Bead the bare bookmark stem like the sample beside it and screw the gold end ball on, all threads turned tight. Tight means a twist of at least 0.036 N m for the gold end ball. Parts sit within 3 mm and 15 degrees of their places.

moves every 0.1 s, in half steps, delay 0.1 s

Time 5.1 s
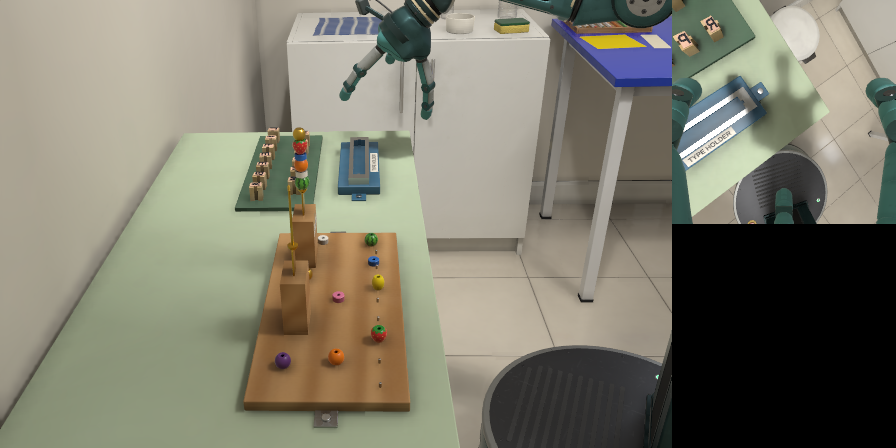C529 R520594542478589539590503544148t500416653i573542653m427542653e611550509

hold
B500500503
B500500509
B500500519
B500500529
R499500498 B500500539
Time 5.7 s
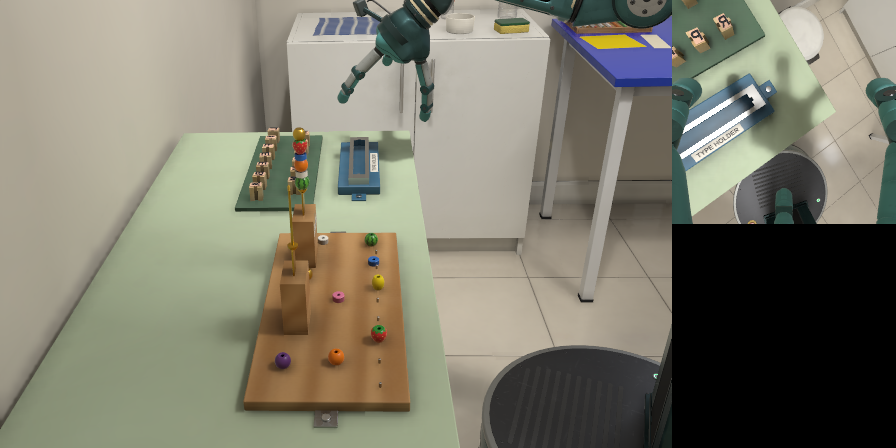C529 R518594537476589538587503549148t500416653i573542653m427542653e611550507

B500500547
R500500497 B500500554
B500500561
B500500567
B500500572
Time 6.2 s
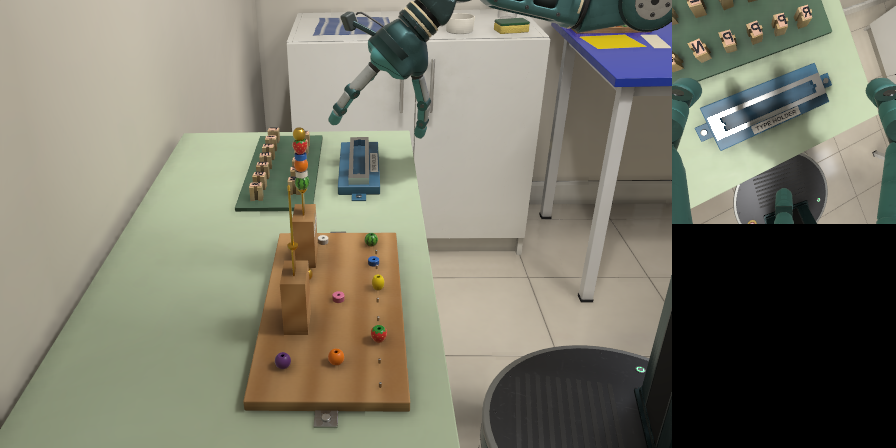C529 R513594511468589532575503566148t500416653i573542653m427542653e610550502

R499500498 B500500576
B500500579
B500500582
B500500583
B500500583
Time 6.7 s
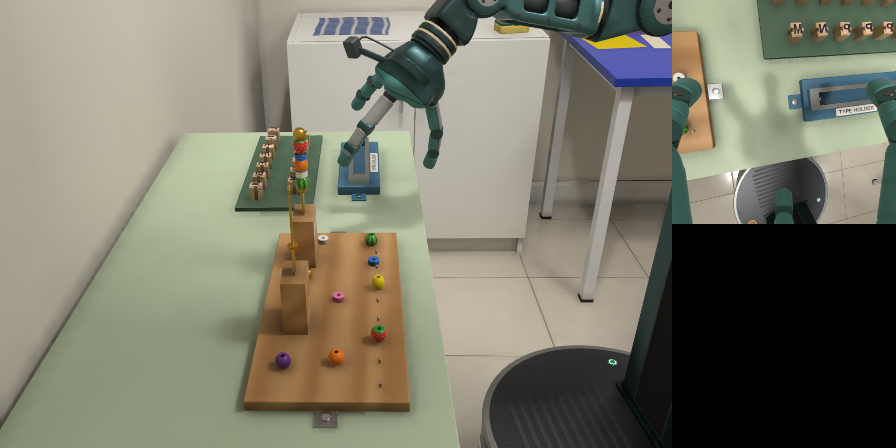C529 R514595475460589522553503585148t500416653i573542653m427542653e610550495

B500500581
B500500578
B500500575
B500500570
B500500565
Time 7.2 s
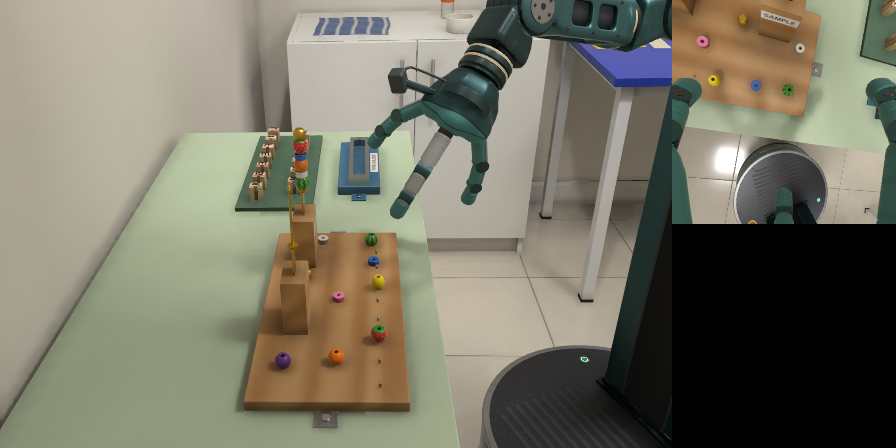C529 R526594441456589510527503596148t500416653i573542653m427542653e612550488

B500500558
B500500551
R500500503 B500500542
B500500533
B500500523
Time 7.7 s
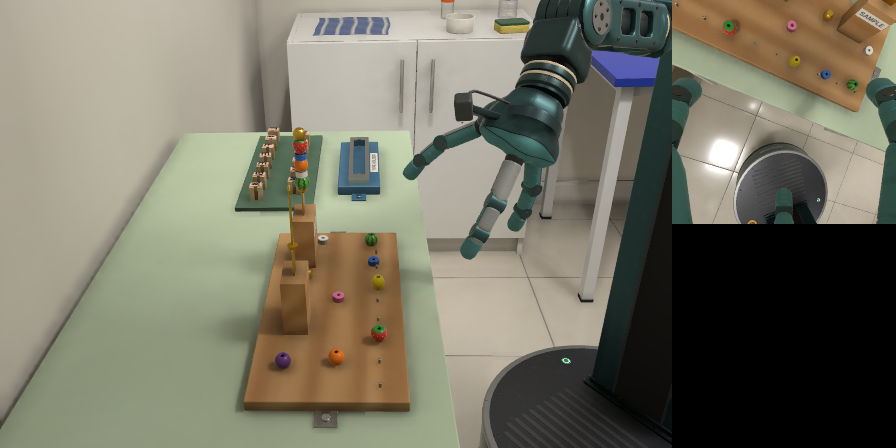C529 R538595423455589502509503600148t500416653i573542653m427542653e614550484

B500500514
R498500501 B502500506
B511500501
B526500499
B540500499
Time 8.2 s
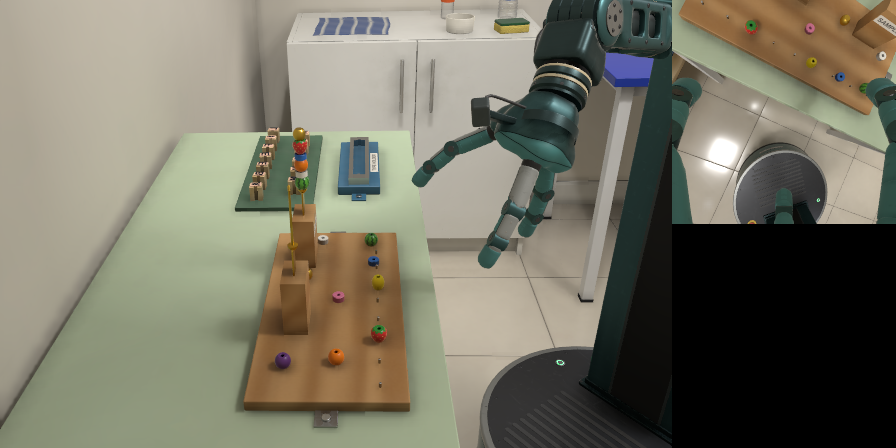C529 R537594419454589500506503600148t500416653i573542653m427542653e611550480

B546500499
B542500500
B530500500
hold
hold
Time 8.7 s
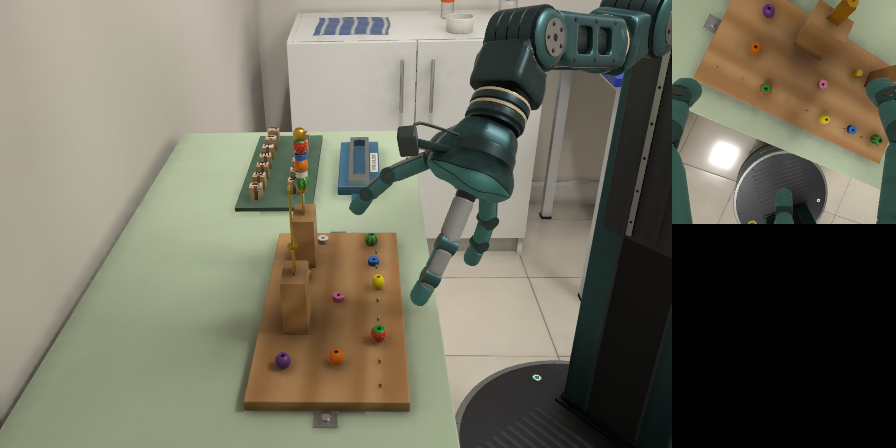C529 R520596406456590501507502600148t500416653i573542653m427542653e596550470

hold
hold
hold
hold
hold
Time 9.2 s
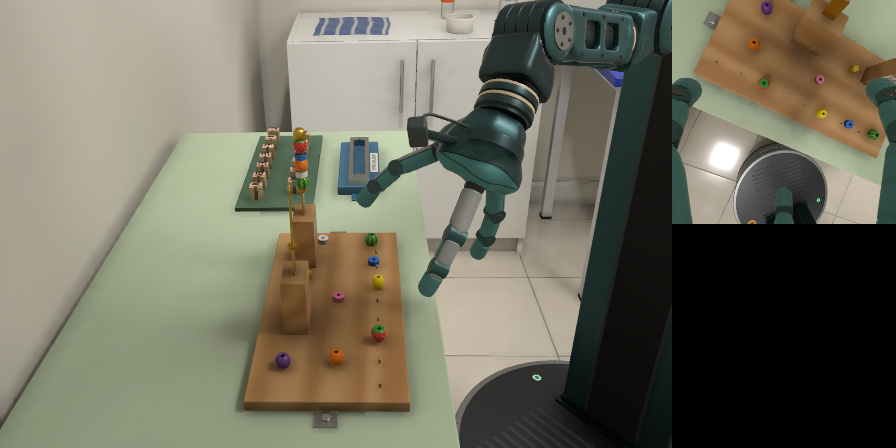C529 R521595408455589500506503600148t500416653i573542653m427542653e597550470

hold
hold
hold
hold
hold
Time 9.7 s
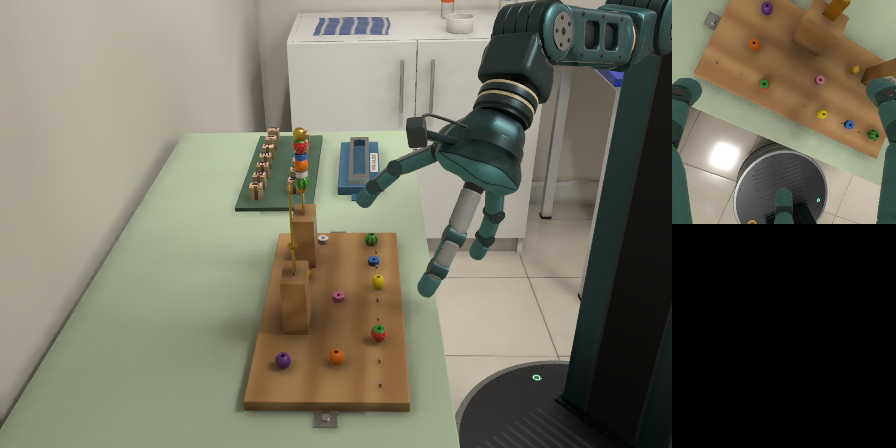C529 R522594408455589500506503600148t500416653i573542653m427542653e597550470

hold
hold
hold
hold
hold
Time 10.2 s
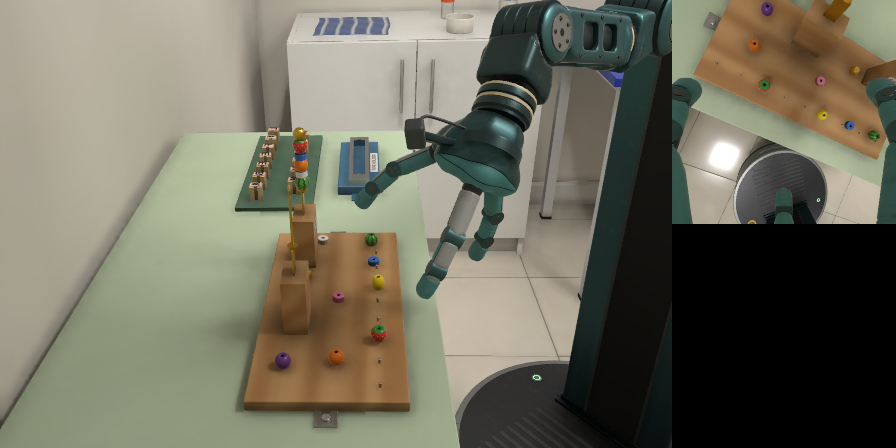C529 R522594408455589500506503600148t500416653i573542653m427542653e597550470

hold
hold
R496490505495500503500t500503500i497498500m503498500
R494478512490498507500t500509500i493496500m507496500
R490466520484498509500t500512500i490494500m510494500
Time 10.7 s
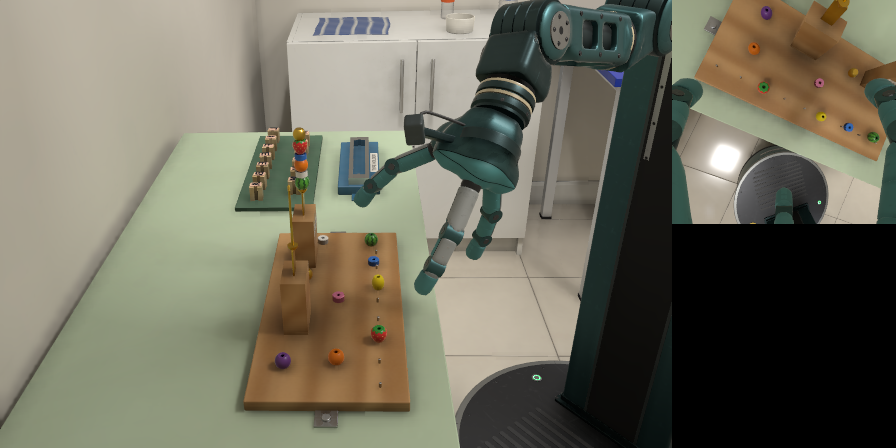C529 R521592409453588497506506600143t500420653i569540653m431540653e598550472

R487456526481498511500t500510500i491495500m509495500
R485446530476496515500t500507500i491495500m509495500
R483440534473496517500t500505500i491495500m509495500
R481438536471496518500t500505500i491495500m509495500
R483442534472496520500t500506500i492495500m508495500
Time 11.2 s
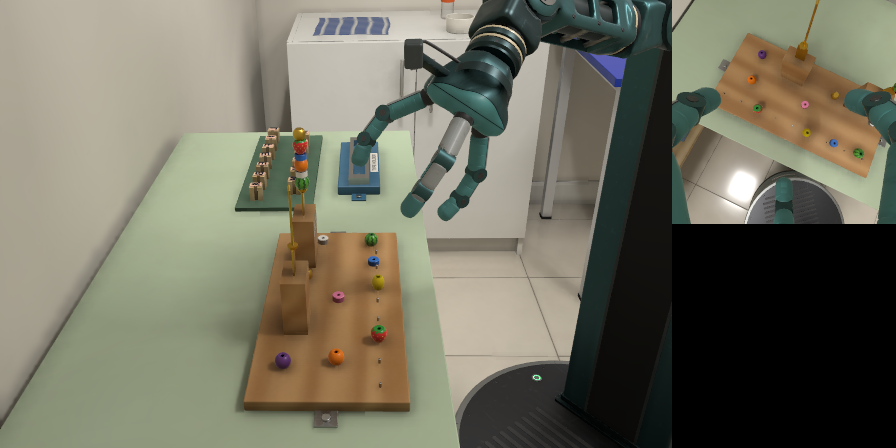C529 R517578416442578476500529596112t500433653i554531653m446531653e607549477

R485448530476498517500t500507500i497498500m503498500
R486456525480498514500t500508500i497498500m503498500
R488464518484498512500t500499500i496497500m505497500
R490474514489498508500t500508500i483490498m517490498
R496486508493500505500t500501500i499500500m500500499
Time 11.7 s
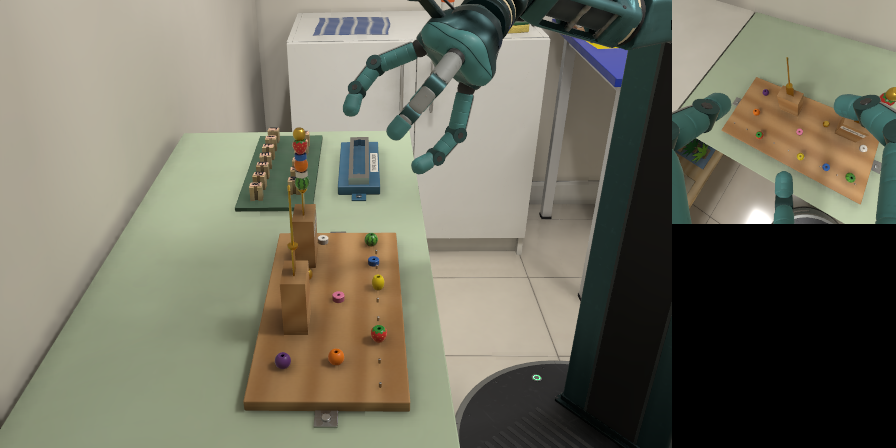C529 R513566422434565462493545589092t500441653i545526653m456526653e612549477

Rt500507500i497498500m503498500
R500500500t500500499i508505500m492505500
hold
Rt500498500m495503500
R498500501500500497500t500504500i495497500m505497500
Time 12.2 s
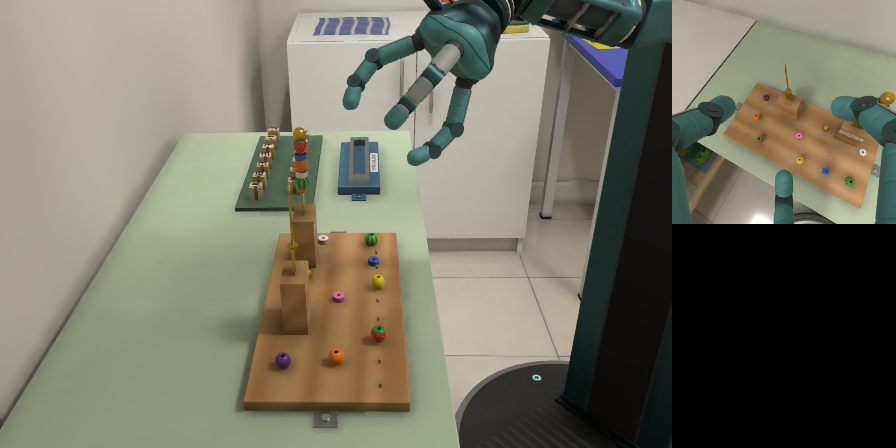C529 R513566423433564462493546589095t500444652i548528652m452528652e613549477

R499500506501502494500t500511501i489494499m511494499
R498506511503506490500t500512499i489494498m511494498
R496518518504510485500t500512494i490494492m510494492
R495530523505512479500t500511489i489494486m511494486
R494540529506516474500t500512485i490494487m510494487
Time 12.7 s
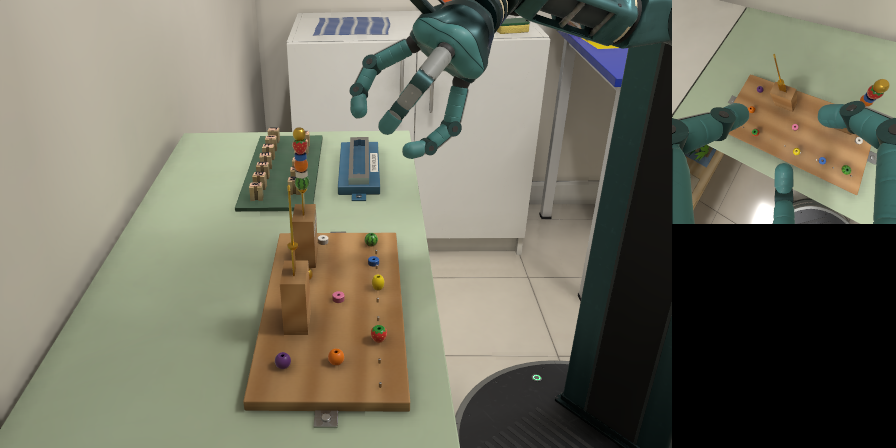C529 R512569426439572467504544590058t500461647i532518644m468518644e611549476

R493546532508518470500t500511490i491495492m509495492
R493550535510518469500i491495497m509495497
R492548533508518470500t500504499i495497500m505497500
R492548533508520470500t500503499i496497500m504498500
R491548536508520470500t500505500i497498500m503498500
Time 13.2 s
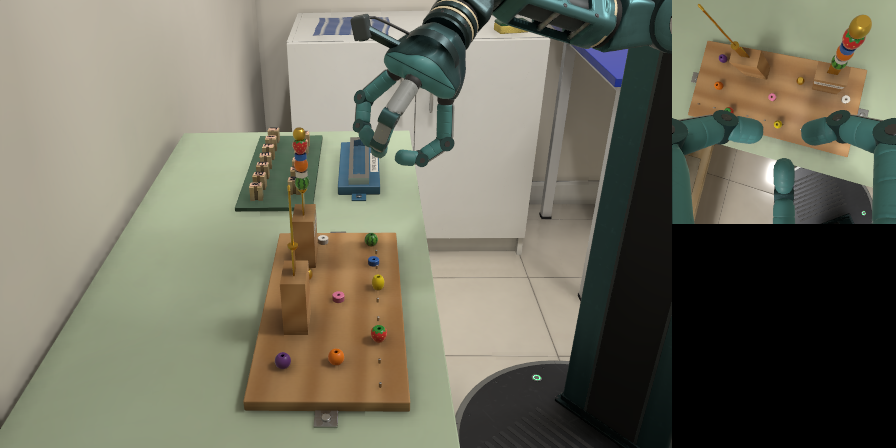C529 R511583436457589482530533589034t500473637i521512637m479512637e604550475

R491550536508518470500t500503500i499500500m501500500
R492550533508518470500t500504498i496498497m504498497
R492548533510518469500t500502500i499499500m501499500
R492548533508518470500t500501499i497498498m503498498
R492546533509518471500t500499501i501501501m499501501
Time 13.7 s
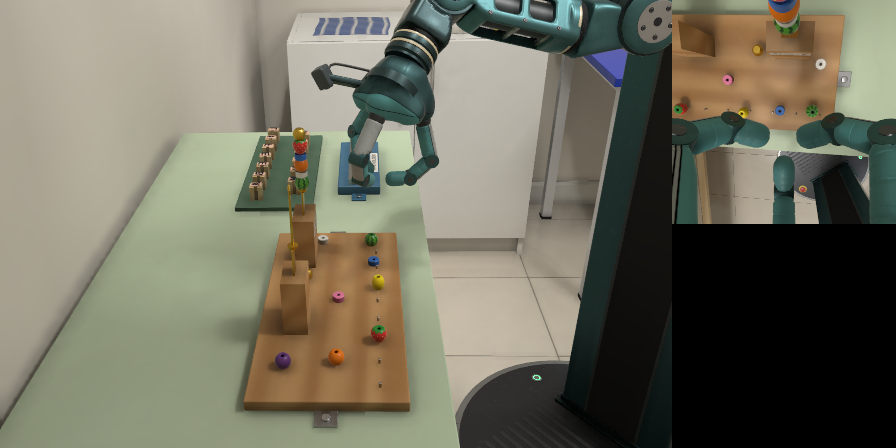C529 R509596445482598494552515584025t500478636i518510636m482510635e594549473

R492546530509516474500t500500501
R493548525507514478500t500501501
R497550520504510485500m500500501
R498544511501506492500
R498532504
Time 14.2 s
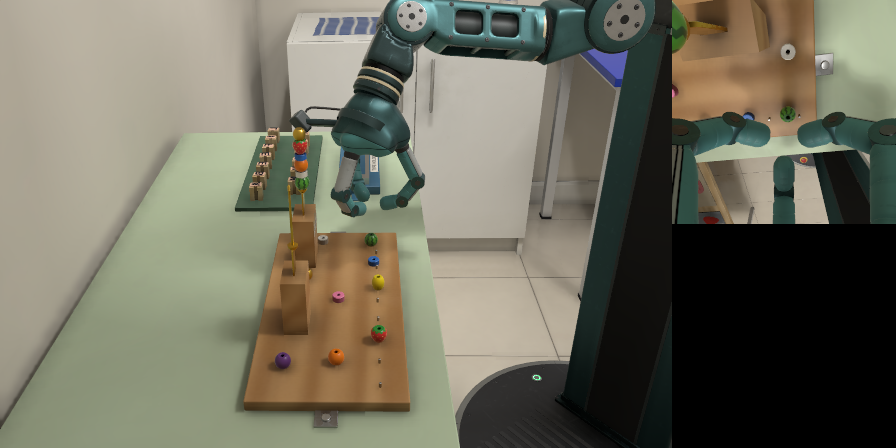C529 R508609451500600499562501578026t500479637i519511636m482511636e585548472

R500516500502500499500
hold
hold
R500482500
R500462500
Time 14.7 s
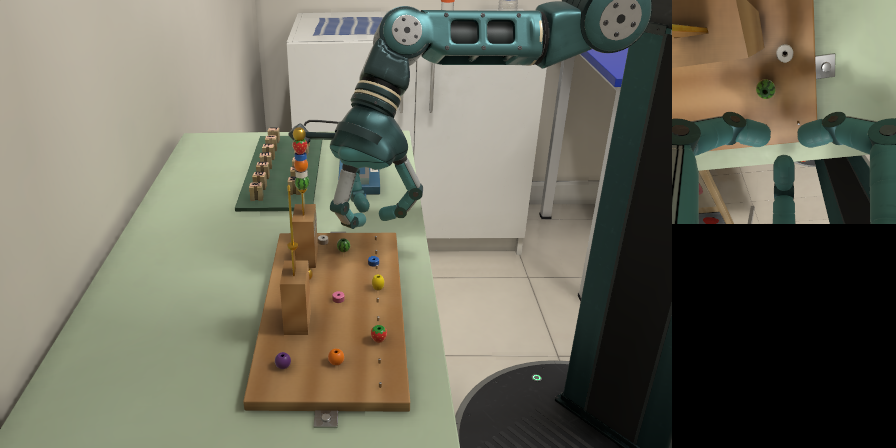C529 R508610451500600500562500578026t500479637i519511636m482511637e585548472

R499442498501496502500
R499432496502492503500
R495438489508482504500
R491454484512472506500
R489470481513466508500
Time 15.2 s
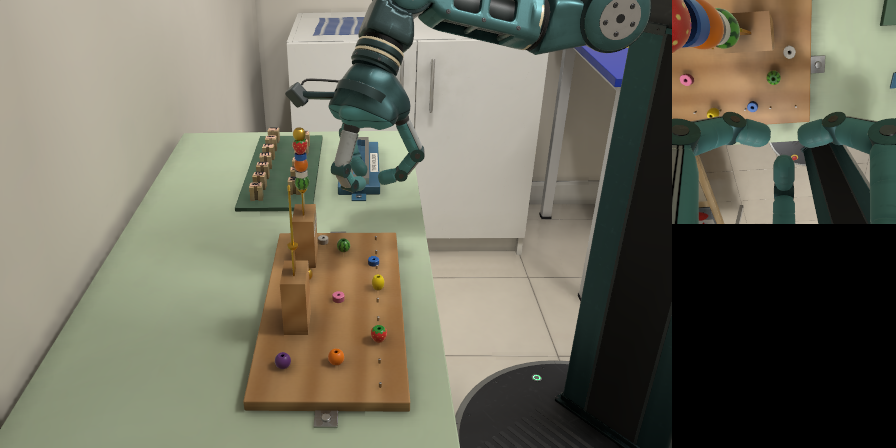C529 R507595450496600505552498585026t500479637i519511636m482511637e583548471

R490482480513466508500
R490492483515466507500
R490504485515466507500
R486528490513468508500
R482552496510474507500
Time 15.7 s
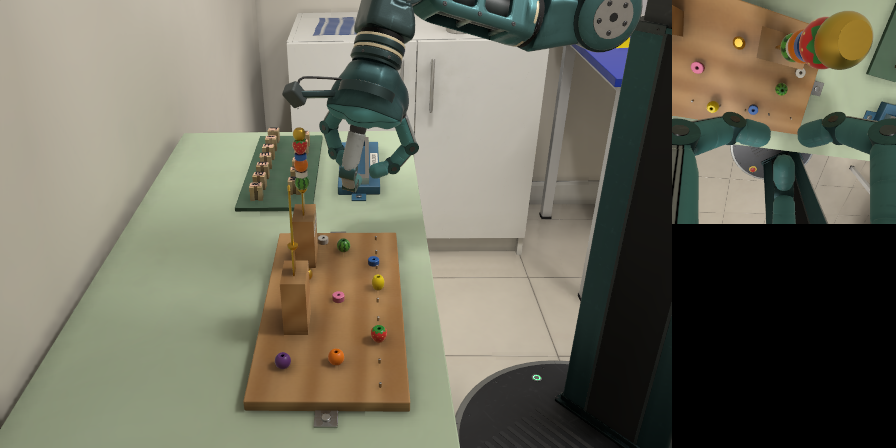C529 R504595446486598515524488596026t500479637i519511636m482511637e580547469

R482564503505484504500
R486564508503492500500
R490552510
R493538507
R498520504
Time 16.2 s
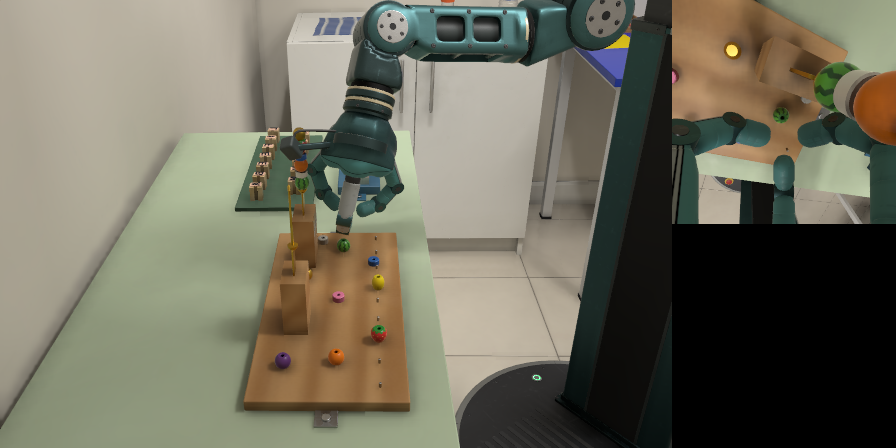C529 R500610447483597517516486598026t500479637i519511636m482511637e577546469

hold
hold
R498514501
R495530503
R492540506
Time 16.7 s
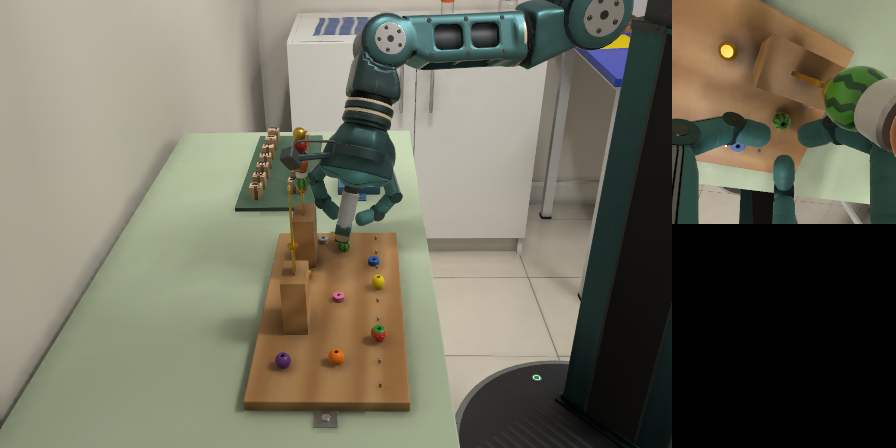C529 R500613448483597517516486598026t500479637i519511636m482511637e576546469

R493542507500500503500
R496534505
R500524503
R500512500500500500500
hold
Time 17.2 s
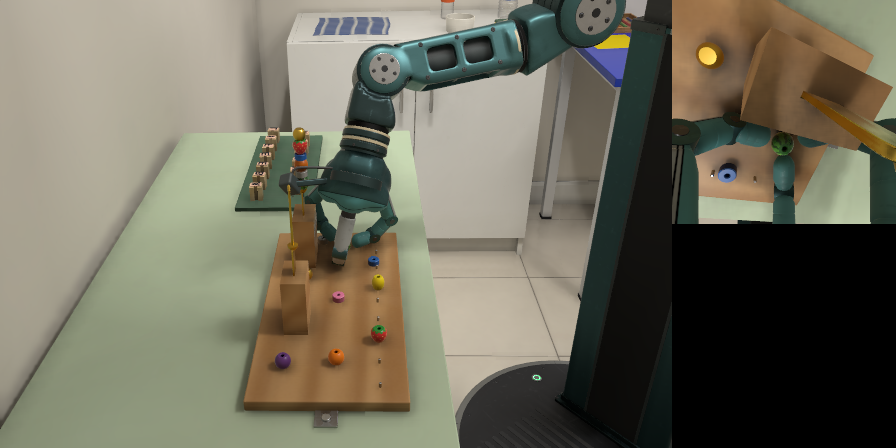C529 R499621449482597517516486598026t500479637i519511636m482511637e574545469

hold
R500500500
Rt500503500i498499500m502499500
Rt500505500i496498500m504497500
Rt500505500
Rt500504500i496498500m504497500
Rt500504500i496498500m504497500
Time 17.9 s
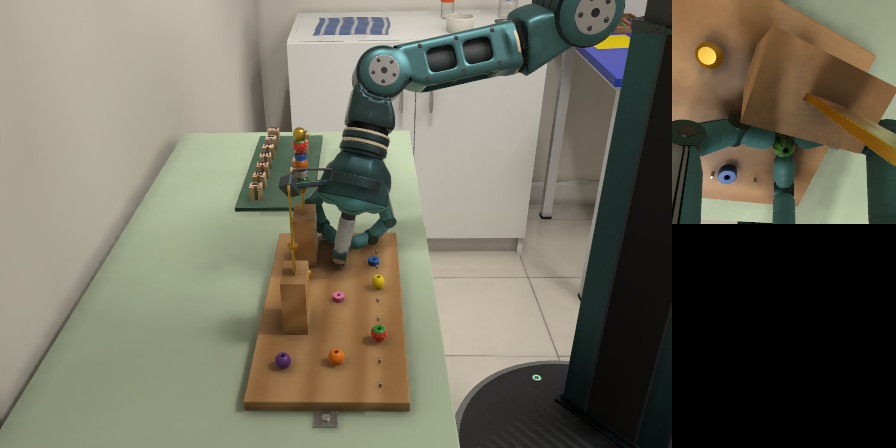C529 R499621449482597517516486598017t500484637i515509636m485508637e574545469

Rt500504500i496498500m505497500
Rt500500499i499499499m502499498
Rt500501497i496498496m504498496
R500498500t500503497i494496495m506497495
R502486499
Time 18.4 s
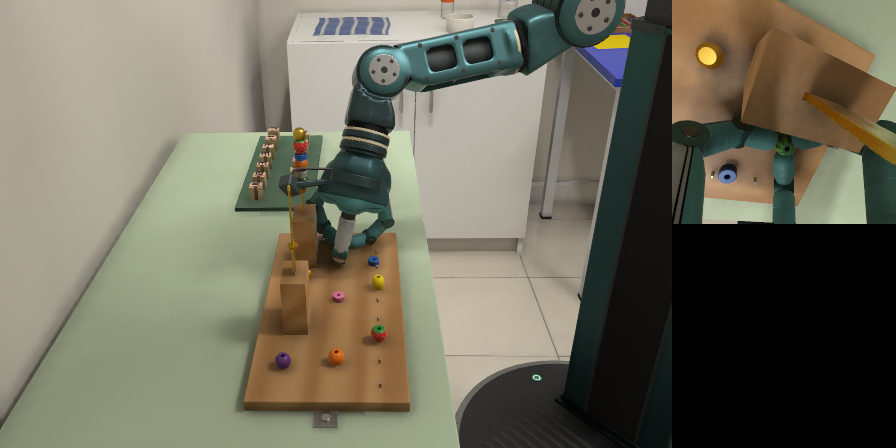C529 R499621449482597517516486598013t500485636i514508636m488507636e574545469

R503472498i495497497
R507452493
R509436489
R512422486
R516414484
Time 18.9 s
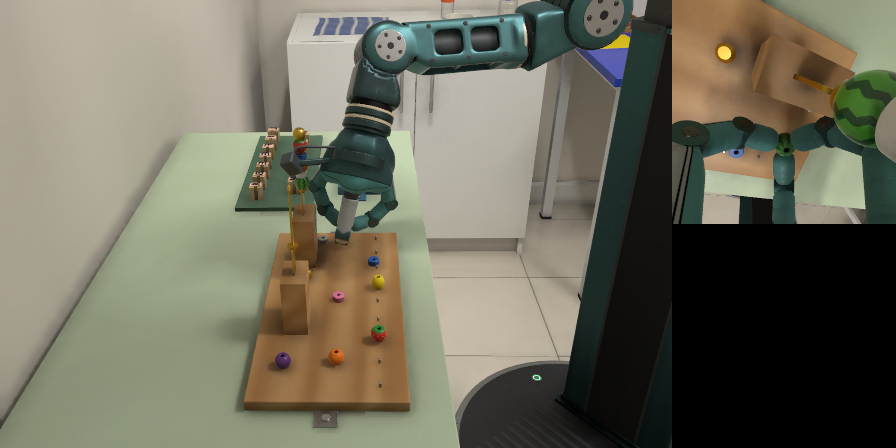C529 R500610447482597517516486598013t500486636i513508635m488507636e578547469

R516410484
R514410482
R505416472
R493422459
R475438441
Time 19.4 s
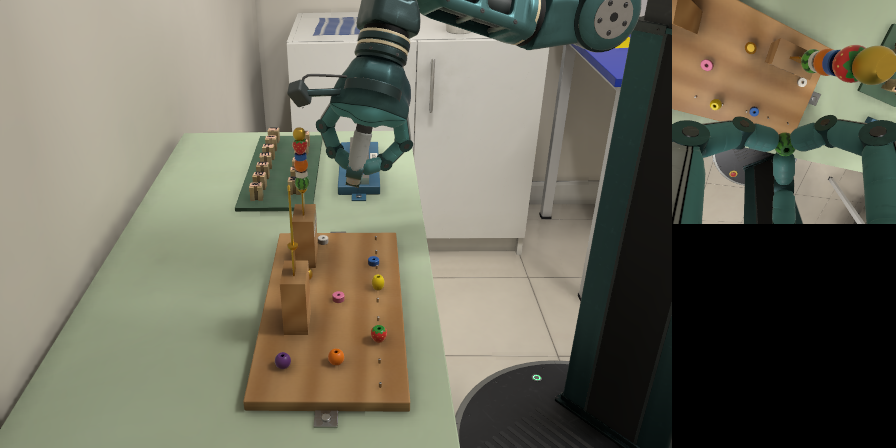C529 R503586441482597517516486598013t500486636i513508635m488507636e576546466

R462454429
R457462425
R455464426
R459464429
R461464432
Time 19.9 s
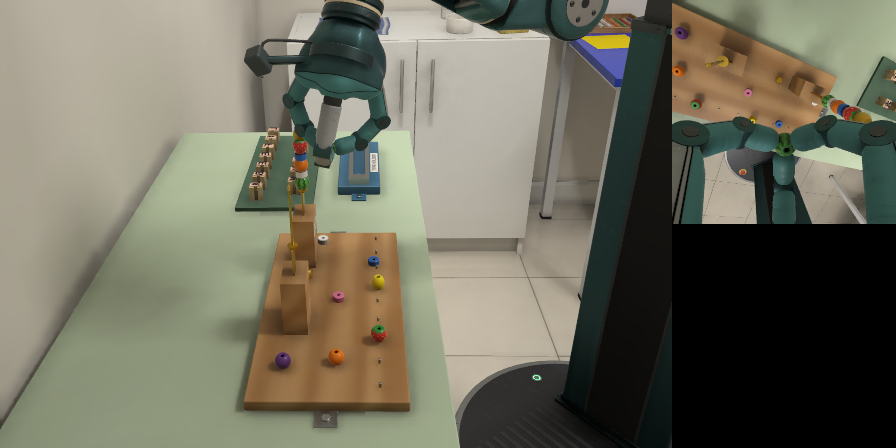C529 R493574423483597517516486598013t500486636i513508635m488507636e561537455

R465470441
R472478454
R481490467
R488498479
R494502492
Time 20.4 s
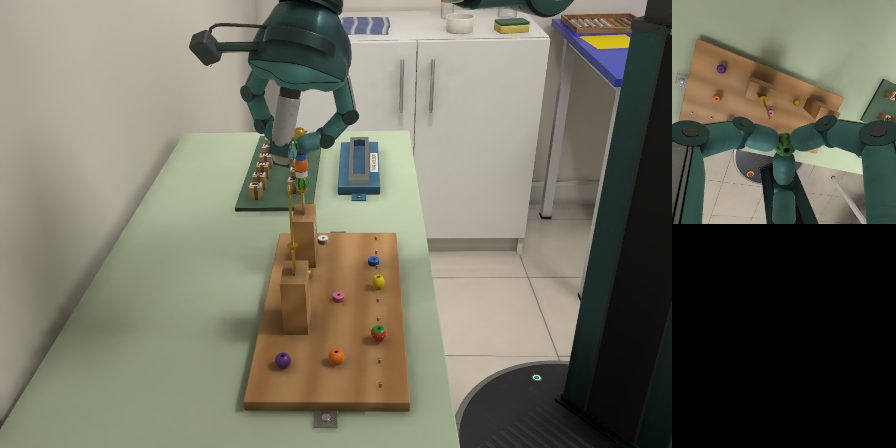C529 R486569410483597517516486598013t500486636i513508635m488507636e553530447

hold
hold
R501514502
R502526499
R502532499
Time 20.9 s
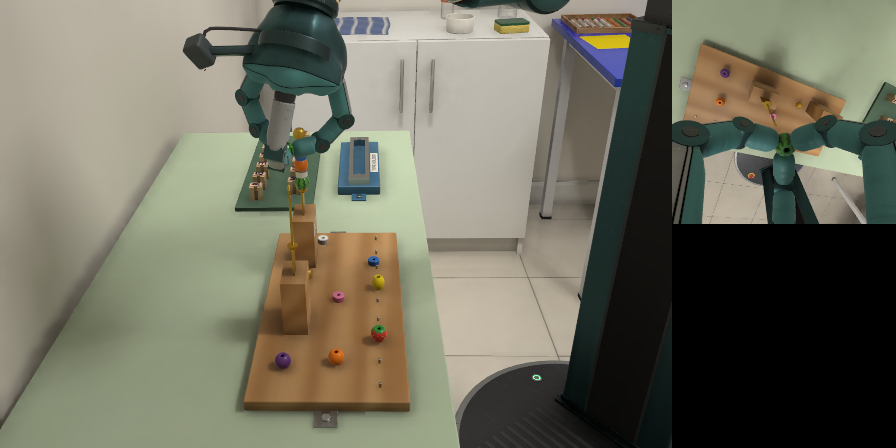C529 R485571409483597517516486598013t500486636i513508635m488507636e554531448

R502530499
R501522502
R501514502
R500510500
R500510500
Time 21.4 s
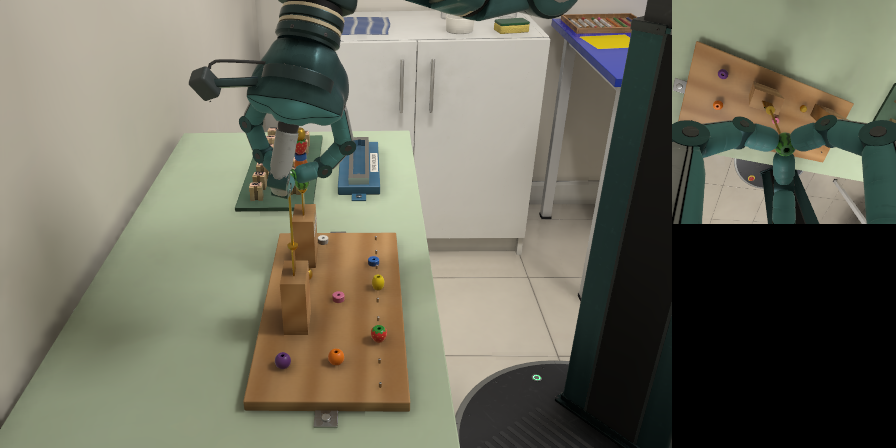C529 R486577409483597517516486598013t500486636i513508635m488507636e555532448

R500510500i496497498m505497496
R500514500
R500518500
R500524500i496496497
R500530500i496496497
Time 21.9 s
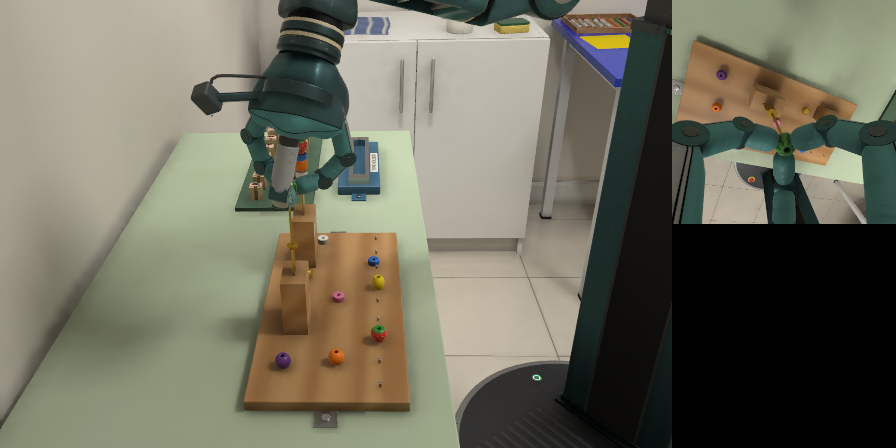C529 R485581409483597517516486598013t500486636i513508636m488507636e555532448

R500536500i496496497
R500538500i496496497
R500538500i496496497
R500534500i496496497
R500528500i496496497
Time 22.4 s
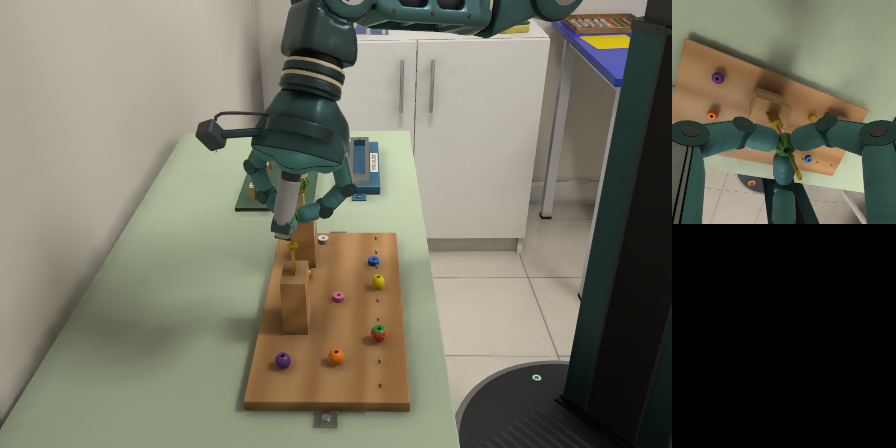C529 R485590409483597517516486598013t500486636i513508635m488507636e556533449

R500522500i496496497
R500516500i496496497
R500508500i496496497
Ri496496497
Ri496496497
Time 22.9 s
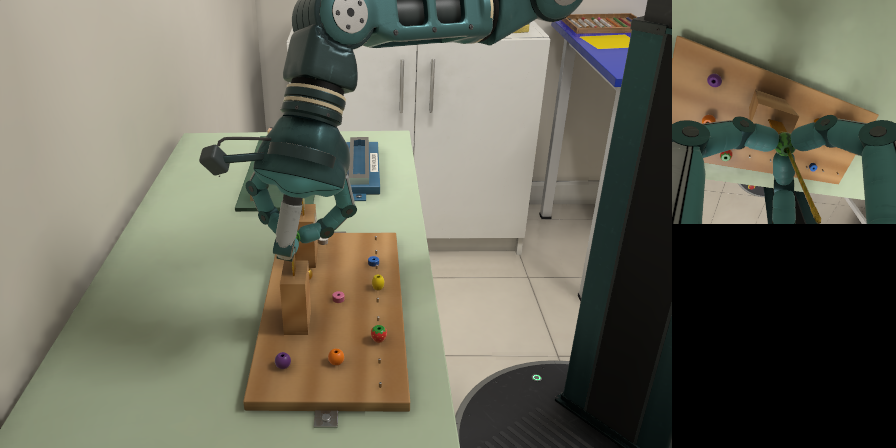C529 R486595409482597517516486598013t500486636i513508635m488507636e556533449

Ri496496497
Rt500502498i497497498m504498497
Rt500501499i499499499m501499499
Rt500499500i501500500m499500500
Rt500498500
Rt500498500i501501500m498501500
Rt500497500i502501500m498501500
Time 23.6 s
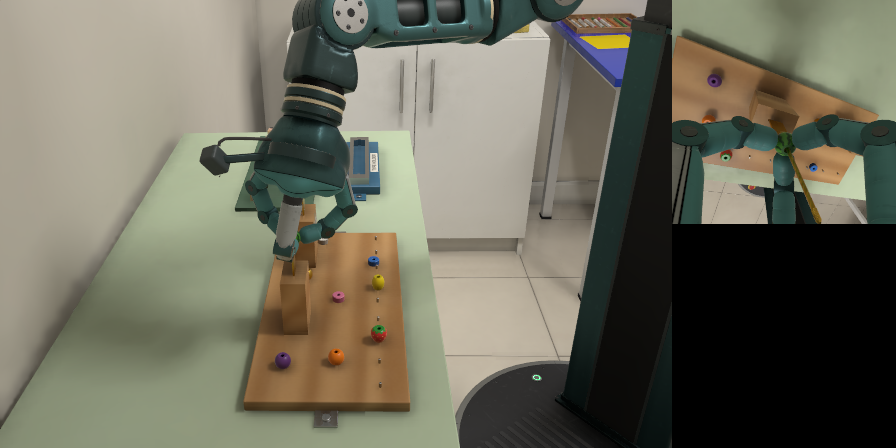C529 R485595409482597517516486598016t500484636i515508636m487508636e556533449

Rt500496500i504502500m495503500
Rt500496500
hold
hold
Rt500499501i500500501
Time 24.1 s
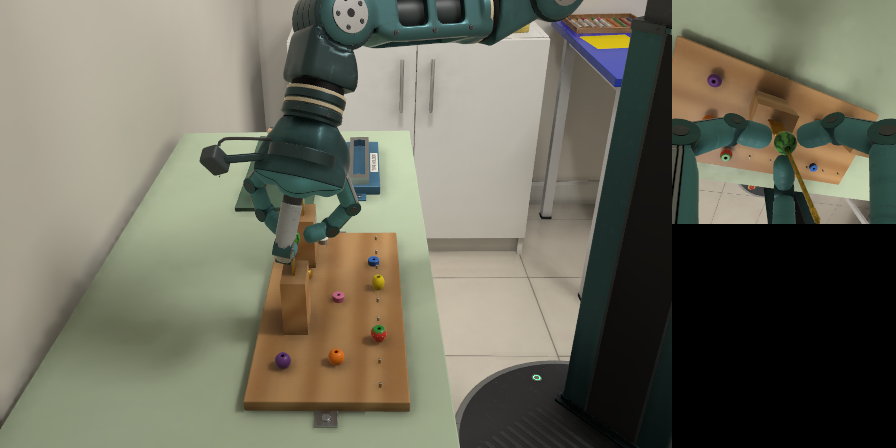C529 R486595409482597517516486598026t500479636i519511636m482511636e556533449

hold
R500496500
R500482500
R500466500
R500448500
R500432500
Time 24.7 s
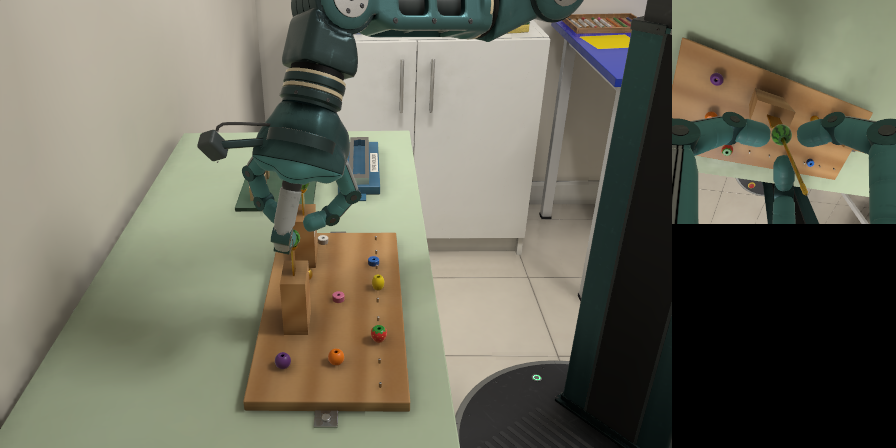C529 R485588409482597517516486598026t500478637i518511637m481511636e556533449

R500418500
R501414504502498499500
R510428525502494499500
R520450549500488500500
R528484571500482500500
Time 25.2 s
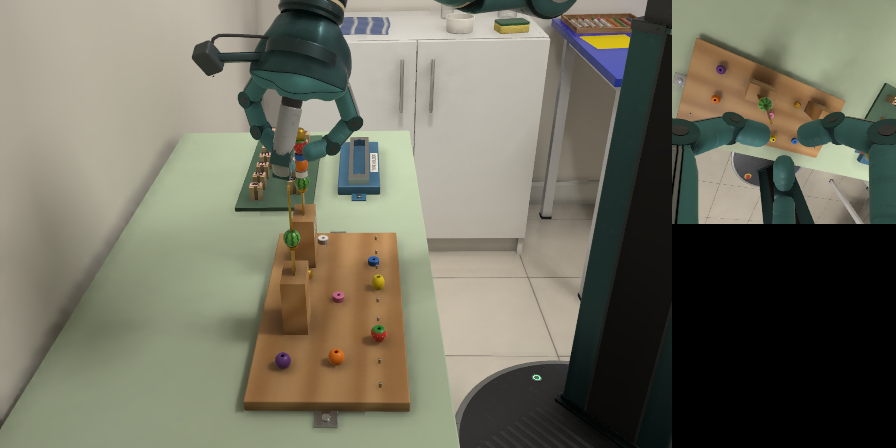C529 R488569414481597516512486598026t500478637i518511637m481511636e556533451

R531508581500478500500
R534522586500476500500
R533524584500478500500
R532524583500478500500
R532522583501478502500
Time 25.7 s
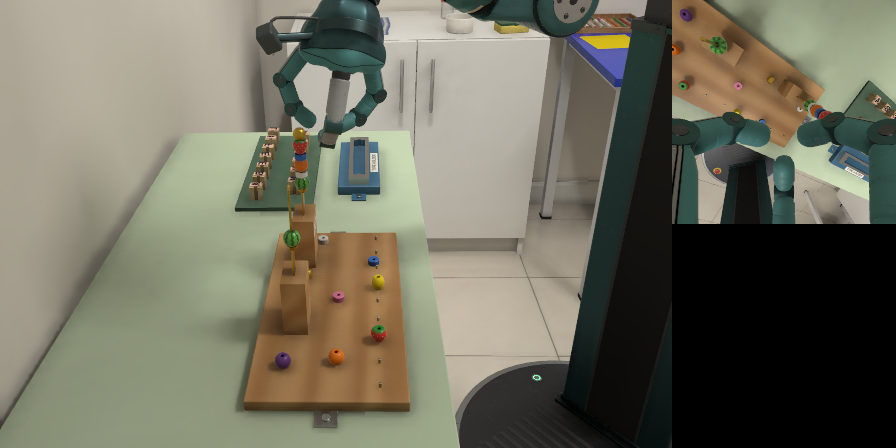C529 R496573436477597511491487599026t500478637i518511637m481511636e566542464

R532524583501476502500
R531528581500476500500
R515548563500476500500
R499570540500474500500
R484584519501474502500
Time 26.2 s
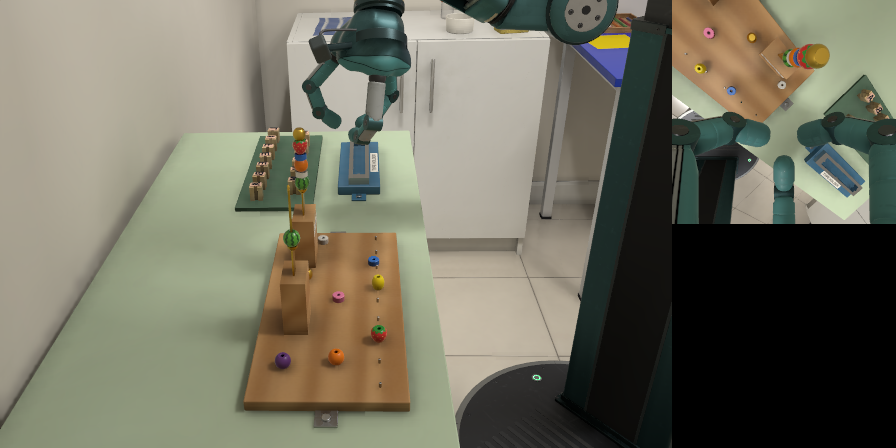C529 R501584454474597504469488594026t500478637i518511637m481511636e574545472

R477588506501476502500
R474588499501478502500
R474586499500480503500
R476584500500484503500
R477578499498490501500
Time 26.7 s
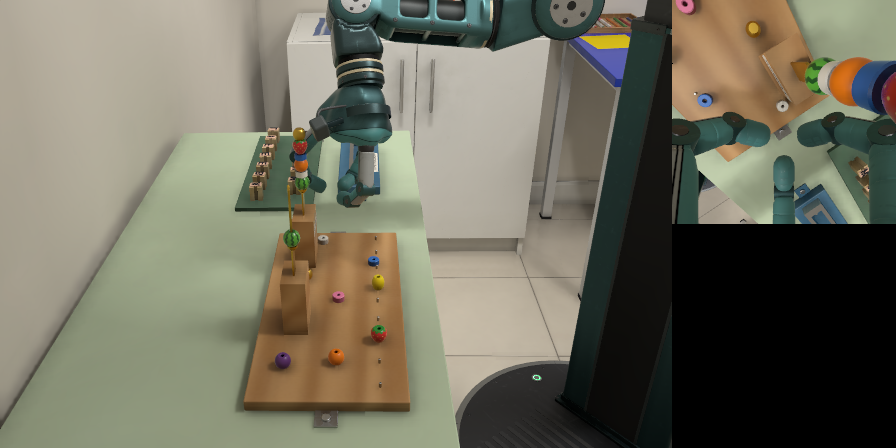C529 R495608454472596499451487586026t500478637i518511637m481511636e568543473

R482566498
R484554499500498500500
R490540500
R497528500
R500514500
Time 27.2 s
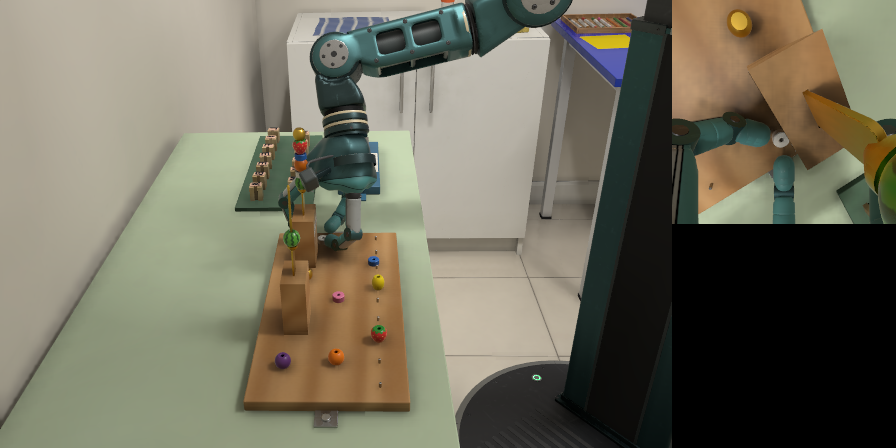C529 R491621454473596498449487585026t500478637i518511637m481511636e560539472

R500504500
hold
Rm500500501
Rt500503500i497498500m502499501
Rt500505500i495497500m504498501
hold
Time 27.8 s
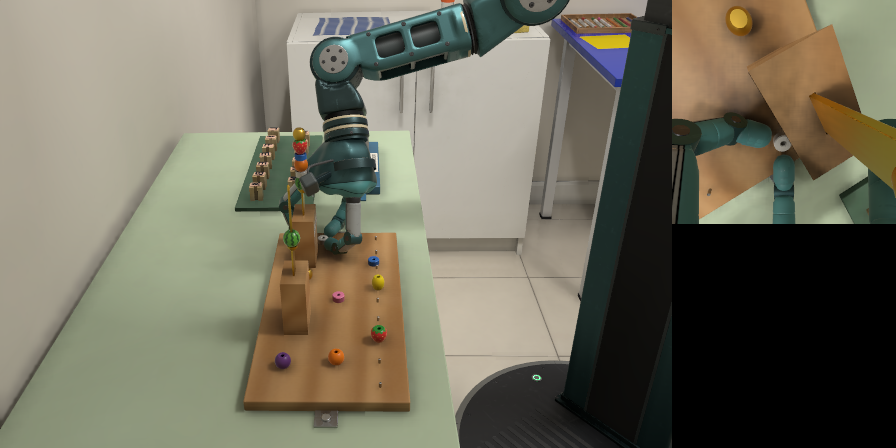C529 R491622454473596498449487585021t500481636i516509637m484510636e559539472

Rt500504500i495497499m504498500
Rt500504500i495497499m504498500
Rt500504500i496497500m504498500
Rt500504500i496498500m504498500
Rt500500499i499499499m501499499
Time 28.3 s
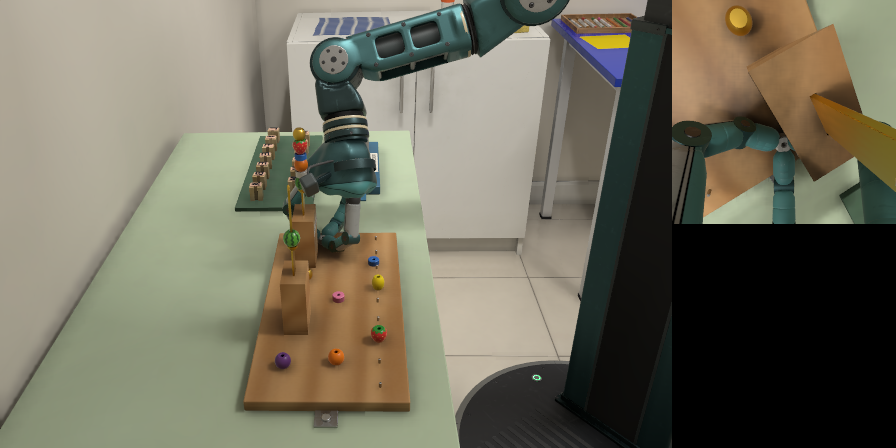C529 R491621454472596498449487585010t500487637i511506637m488507637e559539472

Rt500501498i497498497m503498497
hold
Rt500501499i498499498m502499498
R504500499m502499499
R510500500i498499499
R518500502
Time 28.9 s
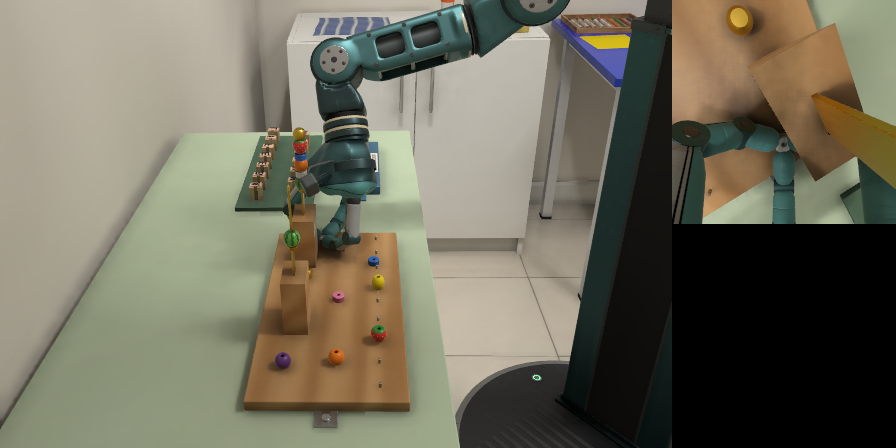C529 R492622454473596498449487585010t500486636i511506636m488507636e561540472

R524500503
R527500503
R524500503
R518500502
R510500500
